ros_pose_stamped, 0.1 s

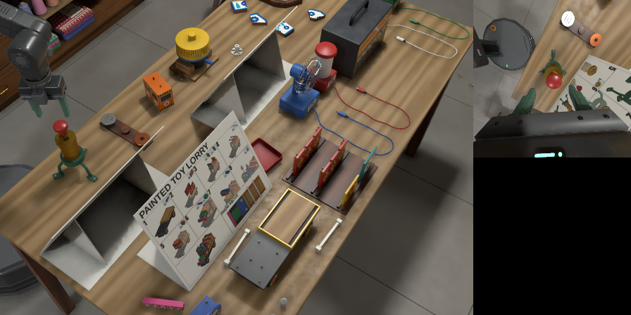R 470 -190 276, 0 -1 -100, 100 -7 0, 66. Base. Camera 887 -1203 1379, 6 59 -80, 100 -9 0
pose: {position: {x: 0.4701, y: -0.1900, z: 0.2759}, orientation: {x: 0.733, y: 0.680, z: -0.001, w: 0.003}}
gripper: {position: 0.0661}
base: {forward: 0.0000, left: 0.0000, turn_left: 0.000}

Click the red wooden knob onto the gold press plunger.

pose: {position: {x: 0.4477, y: -0.1801, z: 0.3127}, orientation: {x: 0.733, y: 0.680, z: -0.002, w: 0.002}}
base: {forward: 0.0000, left: 0.0001, turn_left: 0.000}
